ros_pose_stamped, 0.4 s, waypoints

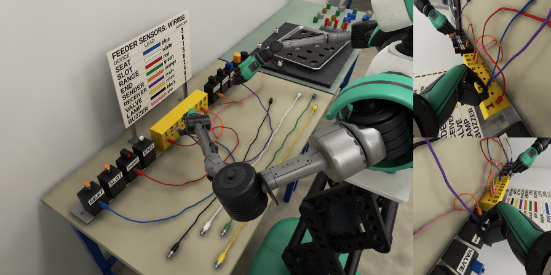R 576 -273 104, 70 -11 -70, 0 99 -15, 2, tips 16 35 124, 16 60 125, 7 45 63, -10 43 56, -22 42 51. L 577 127 101, 71 8 -70, -1 99 11, 3, tips 16 -35 124, 16 -60 125, 6 -45 63, -10 -43 56, -22 -42 51. Base. Camera 55 764 840, 40 -61 -69, -84 -55 -1
right_pose: {position: {x: 0.5757, y: -0.2732, z: 0.1045}, orientation: {x: -0.027, y: 0.922, z: -0.068, w: 0.379}}
right_gripper: {position: 0.0024}
right_thumb: {thumb_x: 0.0157, thumb_y: 0.0351, thumb_z: 0.1237}
right_index: {index_x: 0.0162, index_y: 0.0605, index_z: 0.1254}
right_middle: {middle_x: 0.0067, middle_y: 0.0447, middle_z: 0.0629}
right_ring: {ring_x: -0.0102, ring_y: 0.0427, ring_z: 0.0558}
right_little: {little_x: -0.0219, little_y: 0.0417, little_z: 0.0509}
left_pose: {position: {x: 0.5769, y: 0.1270, z: 0.1015}, orientation: {x: 0.019, y: 0.922, z: 0.053, w: 0.382}}
left_gripper: {position: 0.0030}
left_thumb: {thumb_x: 0.0158, thumb_y: -0.0345, thumb_z: 0.1241}
left_index: {index_x: 0.0158, index_y: -0.0598, index_z: 0.1251}
left_middle: {middle_x: 0.0064, middle_y: -0.0451, middle_z: 0.0629}
left_ring: {ring_x: -0.0101, ring_y: -0.0432, ring_z: 0.0561}
left_little: {little_x: -0.0216, little_y: -0.0416, little_z: 0.0510}
base: {forward: 0.0000, left: 0.0000, turn_left: 0.000}

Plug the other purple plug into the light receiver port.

right_pose: {position: {x: 0.5806, y: -0.2757, z: 0.0875}, orientation: {x: -0.034, y: 0.924, z: -0.064, w: 0.374}}
right_gripper: {position: 0.0000}
right_thumb: {thumb_x: 0.0169, thumb_y: 0.0424, thumb_z: 0.1216}
right_index: {index_x: 0.0171, index_y: 0.0536, index_z: 0.1233}
right_ring: {ring_x: -0.0103, ring_y: 0.0428, ring_z: 0.0554}
right_little: {little_x: -0.0215, little_y: 0.0417, little_z: 0.0510}
left_pose: {position: {x: 0.5767, y: 0.1277, z: 0.0881}, orientation: {x: 0.036, y: 0.938, z: 0.046, w: 0.341}}
left_gripper: {position: 0.0000}
left_thumb: {thumb_x: 0.0168, thumb_y: -0.0425, thumb_z: 0.1221}
left_index: {index_x: 0.0168, index_y: -0.0528, index_z: 0.1231}
left_middle: {middle_x: 0.0063, middle_y: -0.0453, middle_z: 0.0630}
left_ring: {ring_x: -0.0103, ring_y: -0.0426, ring_z: 0.0563}
left_little: {little_x: -0.0210, little_y: -0.0408, little_z: 0.0518}
base: {forward: 0.0001, left: 0.0000, turn_left: 0.000}
